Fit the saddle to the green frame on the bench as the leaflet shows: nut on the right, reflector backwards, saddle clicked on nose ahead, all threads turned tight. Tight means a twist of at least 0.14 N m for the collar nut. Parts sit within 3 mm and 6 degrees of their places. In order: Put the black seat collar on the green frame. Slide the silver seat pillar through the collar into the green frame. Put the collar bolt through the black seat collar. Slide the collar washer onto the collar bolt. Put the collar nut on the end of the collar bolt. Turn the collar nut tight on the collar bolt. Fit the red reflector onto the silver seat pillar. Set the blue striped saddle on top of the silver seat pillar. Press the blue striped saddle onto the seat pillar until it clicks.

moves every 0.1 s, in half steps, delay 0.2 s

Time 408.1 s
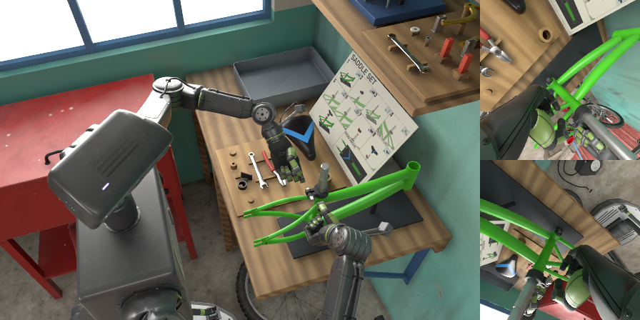C549 R539729401473513595500599486007t517531606i518563608m507543574r490540566l478539559e521716292 L530728427530510405474405482008t517469606i518437608m507456574r490459566l479461560e434692484

L486498503508510493500
L482498503510514492500
L478500504511516489500
L475500508512518487500
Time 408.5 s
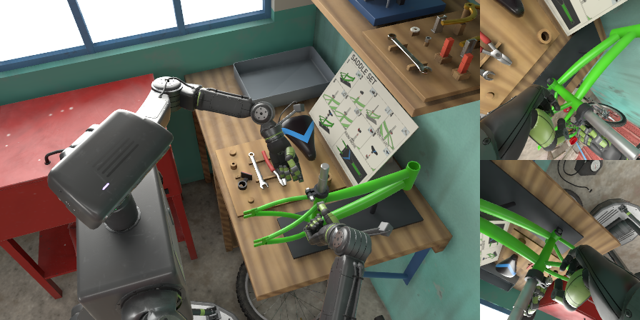C549 R539729401473513595500599486007t517531606i518563608m507543574r490540566l478539559e521716292 L529728428526512404470407480008t517469606i518437608m507456574r490459566l479461560e433691485

L471500509513522484500
L468500510515526483500
L463502510516530481500
L458502512517534478500
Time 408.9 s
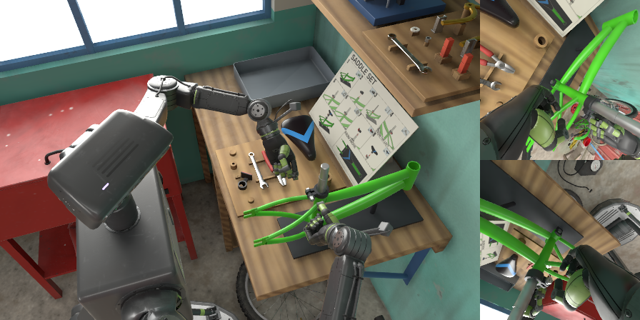C549 R539729401473513595500599486007t517531606i518563608m507543574r490540566l478539559e521716292 L522729430512519403456413477008t517469606i518437608m507456574r490459566l479461560e429690485

L455500516519536478500
L451500517518538476500
L449500518518542476500
L446500521520544473500
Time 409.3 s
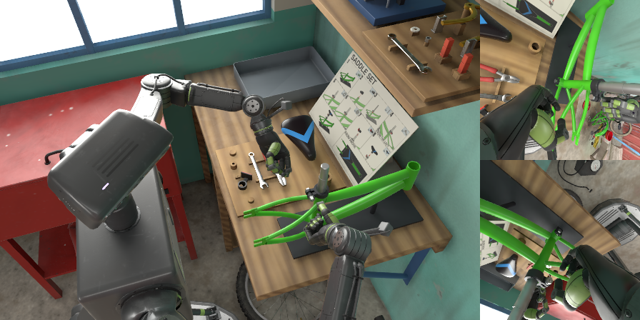C549 R539729401473513595500599486007t517531606i518563608m507543574r490540566l478539559e521716292 L512731434491532406437425480008t517469606i518437608m507456574r490459566l479461560e424688486

L444500522519548471500
L440500523519550471500
L441498525519552471500
L440498528516554470500
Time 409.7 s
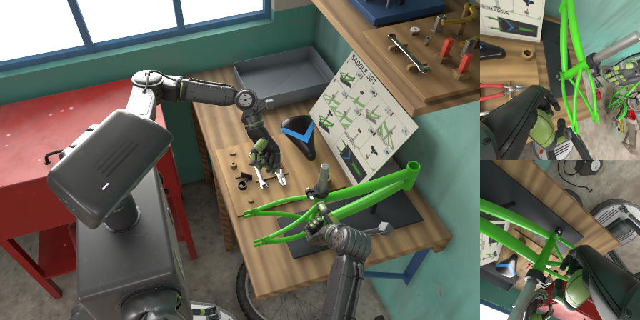C549 R539729401473513595500599486007t517531606i518563608m507543574r490540566l478539559e521716292 L500732439469548418419442496008t517469606i518437608m507456574r490459566l479461560e418685486

L438498528514554471500
L438496528514556469500
L441494530514558469500
L443492529512558470500
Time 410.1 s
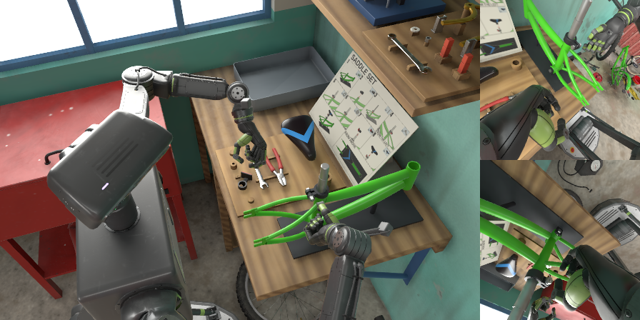C549 R539729401473513595500599486007t517531606i518563608m507543574r490540566l478539559e521716292 L486732447454566441412460524008t517469606i518437608m507456574r490459566l479461560e411680486

L444492528510558470500
L447490529508560471500
L449488528506560472500
L451488528504558473500
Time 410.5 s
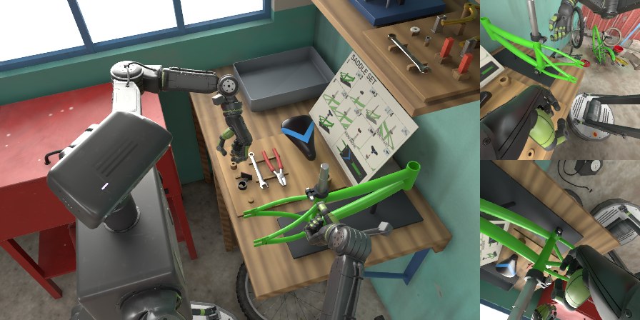C549 R539729401473513595500599486007t517531606i518563608m507543574r490540566l478539559e521716292 L473732455451581468423476559008t517469606i518437608m507456574r490459566l479461560e405675485

L454488526502556473500
L459486522502554473500
L462484519501552476500
L466484518499550477500e486474492
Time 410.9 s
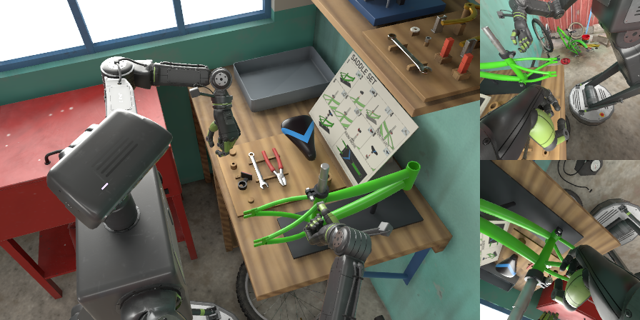C549 R539729401473513595500599486007t517531606i518563608m507543574r490540566l478539559e521716292 L464730462460591490451488586008t517469606i518437608m507456574r490459566l479461560e400670483

L468484517498548477500
L471484513496546480500
L475484512495544482500
L476484509496540484500
